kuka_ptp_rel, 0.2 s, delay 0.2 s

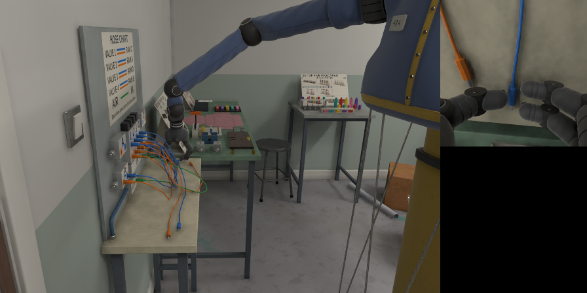R joints 74 62 -109 71 -59 -7 109, 706 -767 20, -3 -17 -98, 99 -15 0, 14, tips 0 -19 159, 15 17 160, -15 18 160. Torso joints 913. Base. Camera 870 772 606, -22 -92 -32, -97 23 1

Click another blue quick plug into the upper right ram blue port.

PTP_REL {A1 -0.58, A2 -0.36, A3 0.09, A4 -0.65, A5 0.47, A6 0.13, A7 -0.18}
GRIP(13.8)
